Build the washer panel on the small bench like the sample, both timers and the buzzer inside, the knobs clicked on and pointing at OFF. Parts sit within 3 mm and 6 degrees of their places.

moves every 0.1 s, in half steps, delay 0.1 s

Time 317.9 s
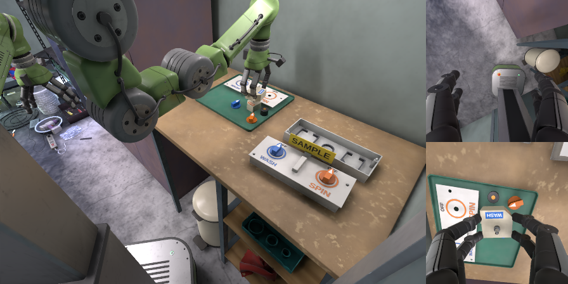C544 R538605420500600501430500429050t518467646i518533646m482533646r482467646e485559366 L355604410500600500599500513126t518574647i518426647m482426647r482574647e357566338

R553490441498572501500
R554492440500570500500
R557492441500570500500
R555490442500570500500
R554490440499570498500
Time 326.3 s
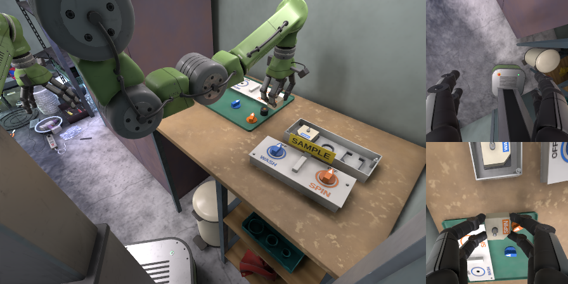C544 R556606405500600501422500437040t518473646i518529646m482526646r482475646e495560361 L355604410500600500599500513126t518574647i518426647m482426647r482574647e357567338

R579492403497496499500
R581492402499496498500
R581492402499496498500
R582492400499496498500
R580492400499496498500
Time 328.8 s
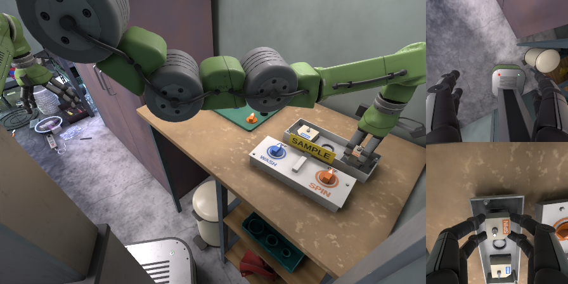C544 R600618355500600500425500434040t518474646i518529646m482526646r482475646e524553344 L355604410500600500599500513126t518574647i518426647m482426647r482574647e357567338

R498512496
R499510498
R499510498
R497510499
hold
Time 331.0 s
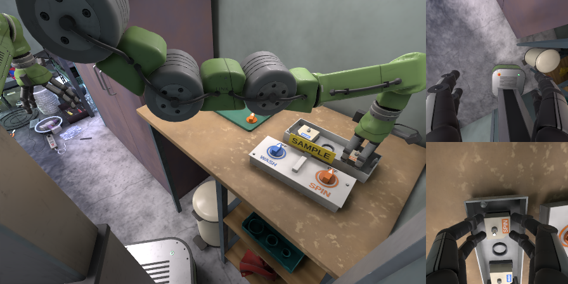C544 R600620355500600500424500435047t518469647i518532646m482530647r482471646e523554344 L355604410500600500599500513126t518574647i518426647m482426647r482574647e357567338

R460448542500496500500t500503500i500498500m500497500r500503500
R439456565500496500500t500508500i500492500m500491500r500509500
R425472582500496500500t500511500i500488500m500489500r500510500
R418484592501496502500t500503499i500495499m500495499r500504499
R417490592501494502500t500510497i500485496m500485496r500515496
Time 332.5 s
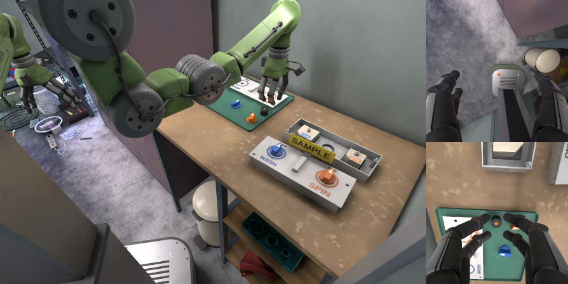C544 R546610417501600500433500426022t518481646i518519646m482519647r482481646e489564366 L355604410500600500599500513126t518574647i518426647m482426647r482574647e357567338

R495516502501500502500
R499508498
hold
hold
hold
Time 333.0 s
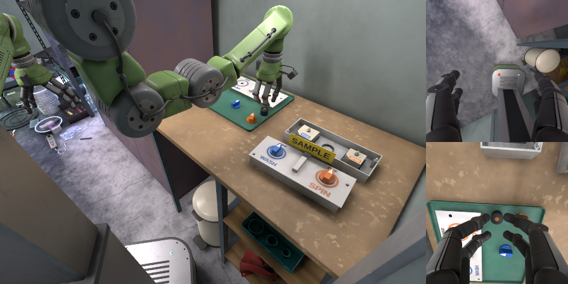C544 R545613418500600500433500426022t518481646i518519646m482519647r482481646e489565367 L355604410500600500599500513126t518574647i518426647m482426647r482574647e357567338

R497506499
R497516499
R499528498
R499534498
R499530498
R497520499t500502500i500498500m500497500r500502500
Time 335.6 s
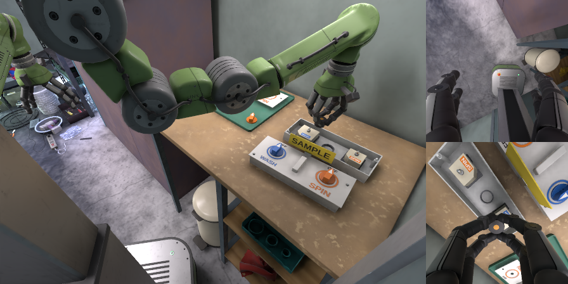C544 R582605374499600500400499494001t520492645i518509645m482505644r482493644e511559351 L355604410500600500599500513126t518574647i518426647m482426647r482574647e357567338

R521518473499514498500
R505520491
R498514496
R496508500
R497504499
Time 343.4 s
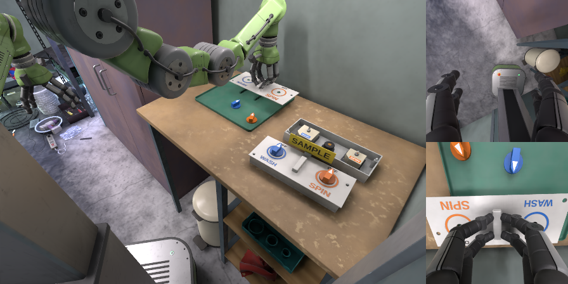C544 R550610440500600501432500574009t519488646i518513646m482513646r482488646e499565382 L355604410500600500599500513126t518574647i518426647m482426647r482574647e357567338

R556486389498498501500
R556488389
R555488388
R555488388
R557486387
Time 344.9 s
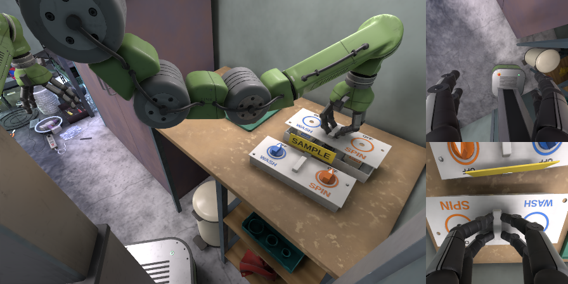C544 R587609369500600500432500573009t519488645i518513646m482513646r482488646e514565350 L355604410500600500599500513126t518574647i518426647m482426647r482574647e357567338

R497506499
hold
hold
hold
R497506497500498500500
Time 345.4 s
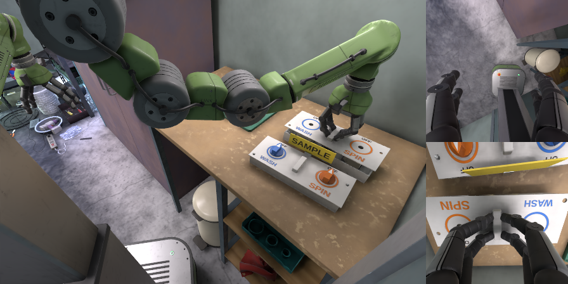C544 R587611369500600500432500573009t519488645i518513646m482513646r482488646e514566350 L355604410500600500599500513126t518574647i518426647m482426647r482574647e357567338

R497514497
R497516499
R497512499
R497510497
R498510496
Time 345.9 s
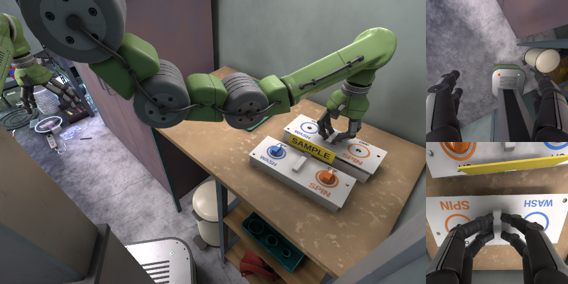C544 R586615369500600500431500572009t519488645i518513646m482513646r482488646e513568350 L355604410500600500599500513126t518574647i518426647m482426647r482574647e357567338

R499510498
R499508498
R497504499
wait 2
Rt500516492i500475487m500476488r500523488
Rt500499500i500499500m500499500r500501500
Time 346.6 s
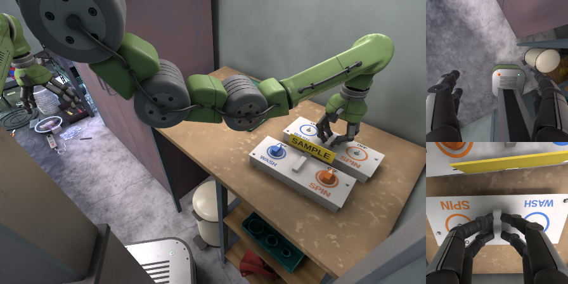C544 R586617369500600500431500572009t519488646i518513646m482513646r482488646e513569350 L355604410500600500599500513126t518574647i518426647m482426647r482574647e357567338

Ri500501500m500501500r500499500
R498500496t500499500i500501500m500501500r500499500
Rt500499500i500501500m500501500r500499500
Rt500498500i500502500m500502500r500498500
hold
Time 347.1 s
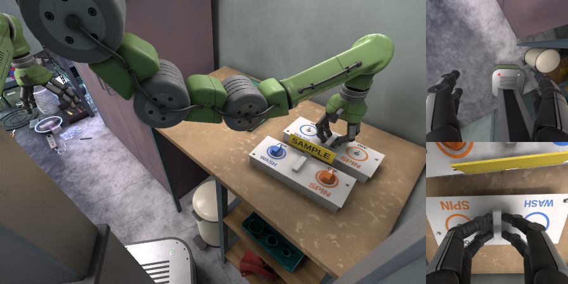C544 R586617369500600500431500572016t519484646i518516647m482516646r482484646e513569350 L355604410500600500599500513126t518574647i518426647m482426647r482574647e357567338

hold
Rt500499500i500502500m500501500r500498500
hold
R497490499t500499500m500501500
R497476499t500499500r500499500
R485462511
R461456535500502500500t500499500
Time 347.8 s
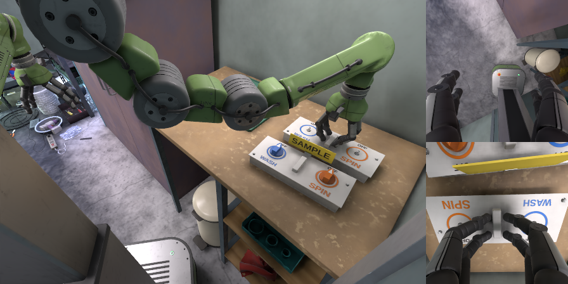C544 R586614369500600500431500572020t519482646i518519647m482518647r482482646e513568350 L355604410500600500599500513126t518574647i518426647m482426647r482574647e357567338

R438464563500504500500
R421480582500504500500
R410494593501504502500
R408500594501506502500
R408502594501506502500
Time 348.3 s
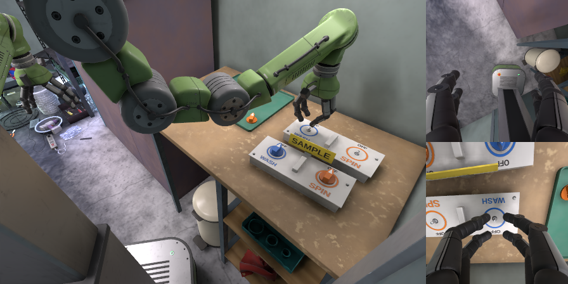C544 R568608389501600500434500575021t519482646i518519647m482518647r482482646e500571358 L355604410500600500599500513126t518574647i518426647m482426647r482574647e357567338

R408502594501504502500
R408502594501504502500
R408502594501506502500
R407504595501506502500
R408504594500506500500
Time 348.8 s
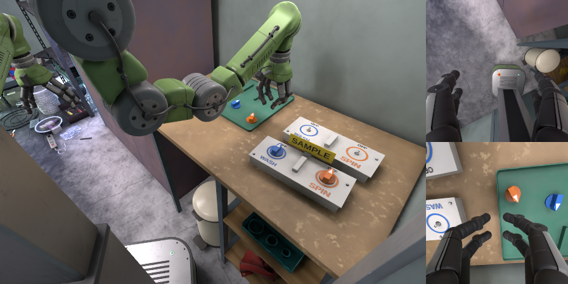C544 R543610414500600500438501578021t519481646i518519647m482518647r482482646e489574367 L355604410500600500599500513126t518574647i518426647m482426647r482574647e357567338

R414506587
R422512579503504501500
R441518559
R466522533
R485518511
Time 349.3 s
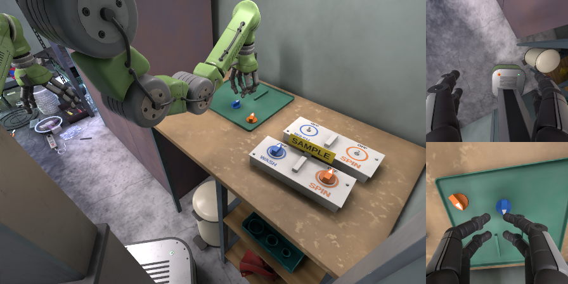C544 R524613435500600500440500580021t519482646i518519647m482518647r482482646e483578376 L355604411500600500599500513126t518574647i518426647m482426647r482574647e357567338

R494512501
R499504498
hold
hold
hold
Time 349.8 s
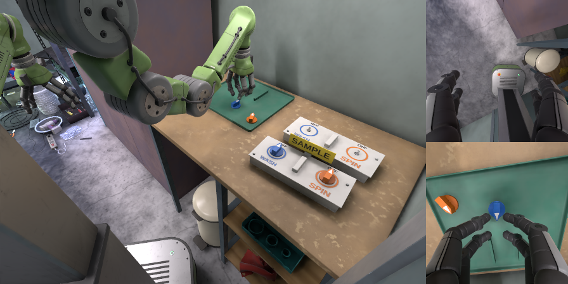C544 R523616436500600500440500580021t519482646i518519647m482518647r482482646e482579375 L355604410500600500599500513126t518574647i518426647m482426647r482574647e357567338

R498512496500502500500
R497526497
R497532497e496510495
R498528496t500502500i500497500m500497500r500502500
R498520496t500504500i500494500m500495500r500505500
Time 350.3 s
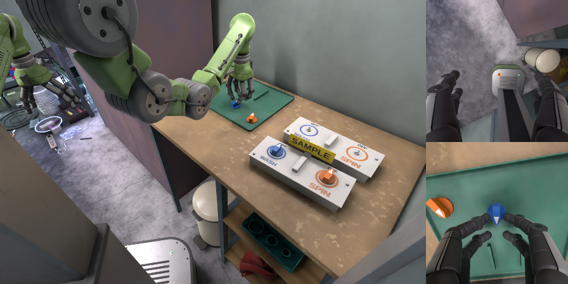C544 R523622436500600500441500581020t519482646i518518647m482518647r482482646e482581374 L355604410500600500599500513126t518574647i518426647m482426647r482574647e357566338

R499510498
Rt500504500i500494499m500495500r500505500
Rt500504500i500494499m500495500r500505500
Rt500499500i500499500m500495500r500505500
R497498497m500495500r500505500
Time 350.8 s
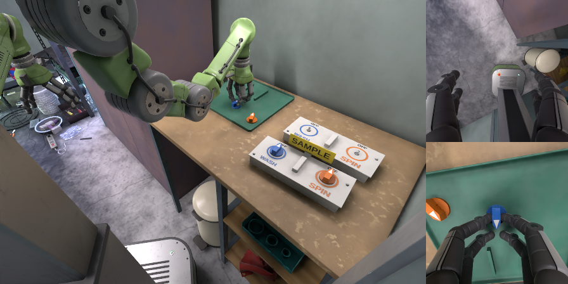C544 R523624436500600500441500581012t519485647i518513647m482510647r482490647e481582374 L355604410500600500599500513126t518574647i518426647m482426647r482574647e357566338

Rm500495500r500505500
Rm500495500r500505500
R499496498t500515494i500478489m500480489r500519489
R501484497t500529484i500460473m500463472r500537472
R507470490t500538474i500451457m500453454r500546455
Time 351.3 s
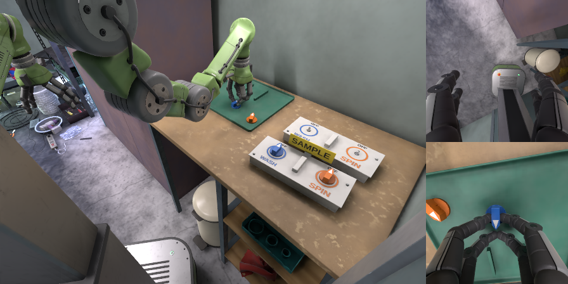C544 R523623436500600500441500581008t519486646i518510646m482505646r482495645e481581374 L355604410500600500599500513126t518574647i518426647m482426647r482574647e357566338

R527460472m500455456r500545457
R547456453500498500500i500451458m500455457r500545458
R569458434500496500500t499535476
R583468421498494501500
R589474416498494501500
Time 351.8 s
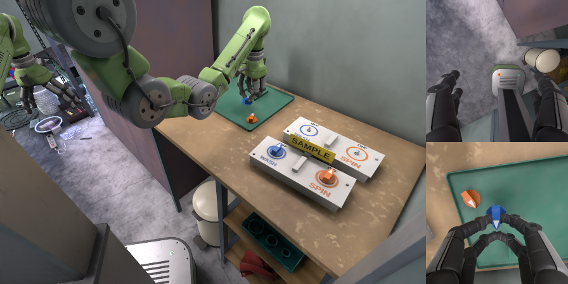C544 R537613423500600500439499579007t518488645i518510646m482504645r482495645e488576370 L355604410500600500599500513126t518574647i518426647m482426647r482574647e357566338

R589480416499496498500
R589480416499496498500
R589480416499494498500
R588478417499494498500
R586480418499496498500
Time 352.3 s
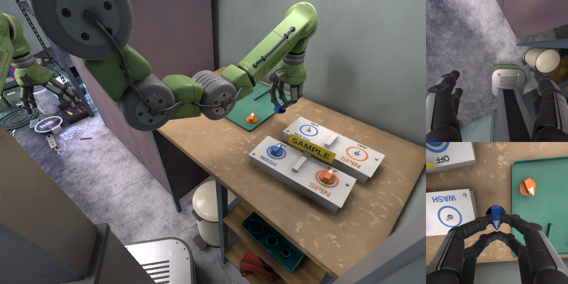C544 R562608401500600500435500576007t518488645i518510646m482504645r482495645e500570362 L355604410500600500599500513126t518574647i518426647m482426647r482574647e357566338

R579486423499496498500
R567496435500496500500
R544506456
R522512477
R507514490
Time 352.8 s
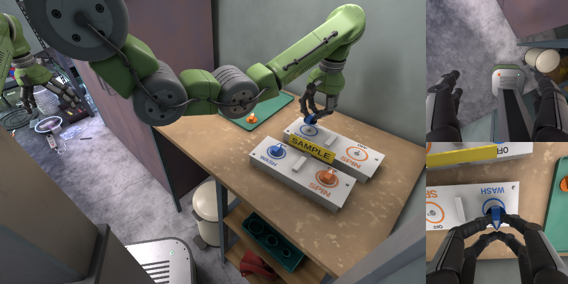C544 R577608386499600500433499574007t518488645i518510646m482504645r482495645e509567358 L355604410500600500599500513126t518574647i518426647m482426647r482574647e357567338

R500512496
R497508497
hold
R499500498
R499500498e490470498
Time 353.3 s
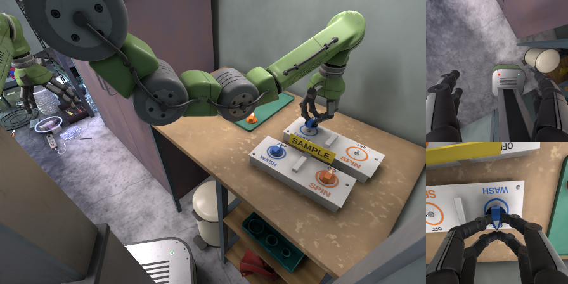C544 R578611386500600500433500574007t518488645i518510646m482504645r482495645e509568357 L355604410500600500599500513126t518574647i518426647m482426647r482574647e357567338

Re489468496
Re489468496
hold
R497498497
Rt501535476i499451457
R496504495500498500500i499451457
R494510496i499451457
R495514498i499451457
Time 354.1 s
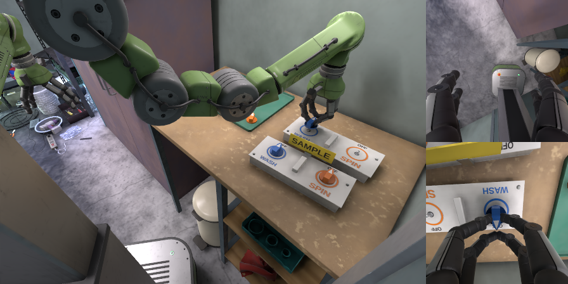C544 R577612386500600500432500574007t519488645i518510646m482504645r482495645e509569357 L355604410500600500599500513126t518574647i518426647m482426647r482574647e357567338

R497512499i499451457
R499510498i499451457
R497512497i499451457
R497512497i499451457
R499512498i499451458
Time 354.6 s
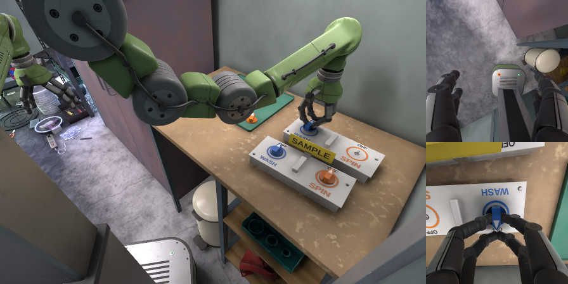C544 R577614386500600500433500574007t519488645i518510645m482504645r482495645e508570357 L355604410500600500599500513126t518574647i518426647m482426647r482574647e357566338

Ri499451458
Ri499451458
R499510498t500534477i499451458
R499500498i499451458
R498482496i499451457
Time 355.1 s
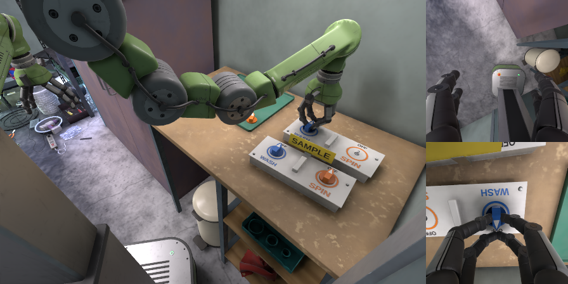C544 R577615386499600500432500574007t519488644i518511646m482504645r482495645e508570357 L355604410500600500599500513126t518574647i518426647m482426647r482574647e357567338

R497472497i499451457
R495474498i499451457
R497482497i499451457
Ri499451457
Ri499451457
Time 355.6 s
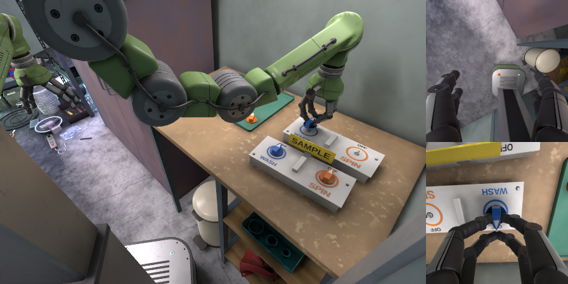C544 R577610386500600500432500574007t519488644i518510646m482504645r482495645e509569357 L355604410500600500599500513126t518574647i518426647m482426647r482574647e357567338

Ri499451457
R499498498i499451457
Ri499451457
Ri499451457
R499502498
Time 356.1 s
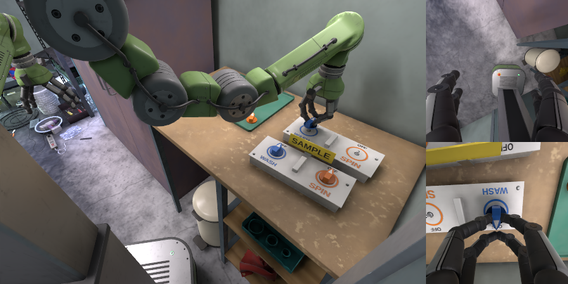C544 R577611386500600500432500574007t519488644i518511646m482504645r482495645e509569357 L355604410500600500599500513126t518574647i518426647m482426647r482574647e357567338

R499508498500498500500
R499512498
R499514498502498499500
R499512498
R497512497
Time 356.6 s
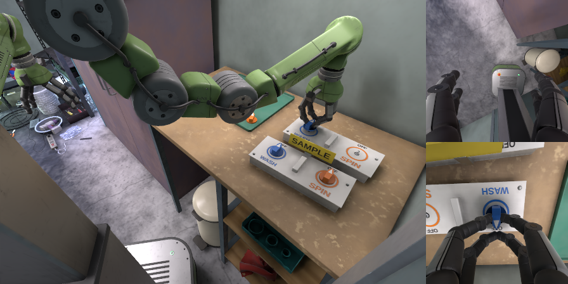C544 R577614386500600500431500573007t519488644i518511646m482504645r482495645e508570357 L355604410500600500599500513126t518574647i518426647m482426647r482574647e357567338

hold
hold
R499498498
hold
R499500498
R498508496
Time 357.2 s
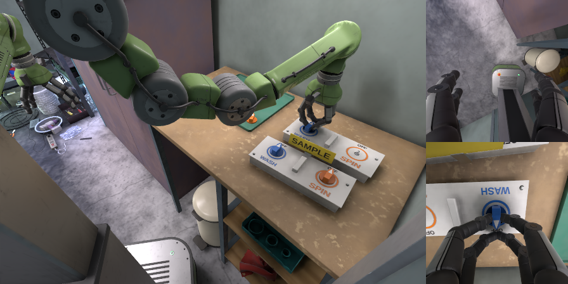C544 R577615386500600500431500573007t519488644i518510646m482504645r482495645e508571357 L355604410500600500599500513126t518574647i518426647m482426647r482574647e357567338

R497518497e501518502
R497526497e498520501
R497536497
R497540497t499535476i500451459
R497542497
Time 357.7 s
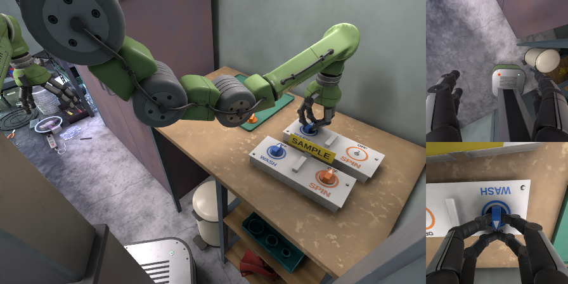C544 R577617386501600500431500573006t519488644i518510644m482504645r482495645e509572357 L354604410500600500599500513126t518574647i518426647m482426647r482574647e357567338

R497544497
R497540497
R497526497
R497510497
R499496498
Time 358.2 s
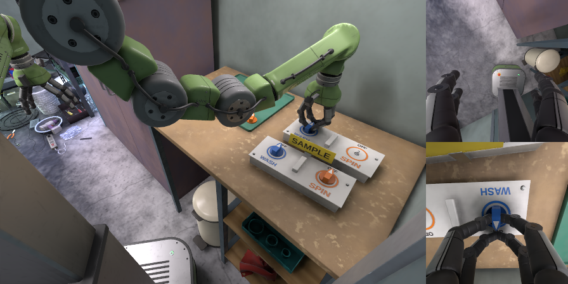C544 R577616386500600500432500573006t518488644i518510645m482504645r482495645e509572357 L355604410500600500599500513126t518574647i518426647m482426647r482574647e357567338

R498484496
R497482497
hold
hold
hold
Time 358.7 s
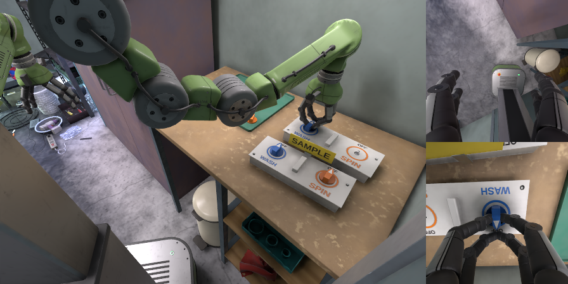C544 R577614386500600500431500573007t518488644i518510645m482504645r482495645e508572357 L355604410500600500599500513126t518574647i518426647m482426647r482574647e357567338

hold
hold
hold
hold
hold
R498502496
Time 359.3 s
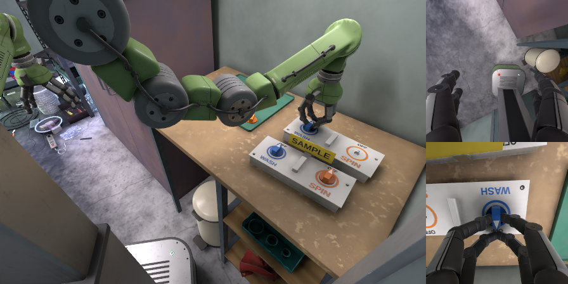C544 R577614386500600501431500573007t518488644i518511645m482504645r482495645e508572357 L355604410500600500599500513126t518574647i518426647m482426647r482574647e357567338

R498506496t500528484i500459471m500462470r500537471
R499506498t500510496i500484493m500485493r500515493
Rt500499500i500500501m500500501r500500501
Ri500501500m500501500r500499500
R497496497t500499499i500501499m500501499r500499499
